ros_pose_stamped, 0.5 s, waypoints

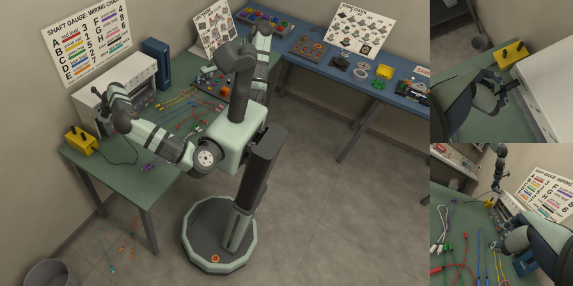R 392 -301 1101, 4 42 -91, 67 66 33, 14, tips 13 21 105, 13 58 105, 6 36 62, -8 34 55. L 659 142 1074, 50 -57 -65, 0 -75 66, 0, tips 14 -33 90, 19 -40 91, 6 -38 53, -8 -36 47. Base. Camera -221 718 2106, 27 -56 -79, -85 -53 8
right_pose: {position: {x: 0.3923, y: -0.3012, z: 1.1013}, orientation: {x: -0.356, y: -0.909, z: -0.207, w: 0.059}}
right_gripper: {position: 0.0137}
right_thumb: {thumb_x: 0.0127, thumb_y: 0.0206, thumb_z: 0.1045}
right_index: {index_x: 0.0127, index_y: 0.0576, index_z: 0.1051}
right_middle: {middle_x: 0.0055, middle_y: 0.0363, middle_z: 0.0624}
right_ring: {ring_x: -0.0082, ring_y: 0.0337, ring_z: 0.0554}
left_pose: {position: {x: 0.6590, y: 0.1419, z: 1.0742}, orientation: {x: 0.904, y: 0.092, z: 0.243, w: 0.339}}
left_gripper: {position: 0.0000}
left_thumb: {thumb_x: 0.0138, thumb_y: -0.0335, thumb_z: 0.0895}
left_index: {index_x: 0.0189, index_y: -0.0404, index_z: 0.0908}
left_middle: {middle_x: 0.0055, middle_y: -0.0377, middle_z: 0.0526}
left_ring: {ring_x: -0.0082, ring_y: -0.0357, ring_z: 0.0472}
base: {forward: 0.0000, left: 0.0000, turn_left: 0.000}

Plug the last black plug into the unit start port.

right_pose: {position: {x: 0.3925, y: -0.3012, z: 1.1013}, orientation: {x: -0.360, y: -0.908, z: -0.206, w: 0.058}}
right_gripper: {position: 0.0141}
right_thumb: {thumb_x: 0.0128, thumb_y: 0.0208, thumb_z: 0.1044}
right_index: {index_x: 0.0127, index_y: 0.0582, index_z: 0.1052}
right_middle: {middle_x: 0.0055, middle_y: 0.0362, middle_z: 0.0617}
right_ring: {ring_x: -0.0082, ring_y: 0.0337, ring_z: 0.0555}
left_pose: {position: {x: 0.6616, y: 0.1427, z: 1.0774}, orientation: {x: 0.903, y: 0.092, z: 0.245, w: 0.340}}
left_gripper: {position: 0.0158}
left_thumb: {thumb_x: 0.0139, thumb_y: -0.0201, thumb_z: 0.0914}
left_index: {index_x: 0.0129, index_y: -0.0614, index_z: 0.0912}
left_middle: {middle_x: 0.0055, middle_y: -0.0369, middle_z: 0.0628}
left_ring: {ring_x: -0.0082, ring_y: -0.0333, ring_z: 0.0556}
base: {forward: 0.0000, left: -0.0009, turn_left: 0.000}
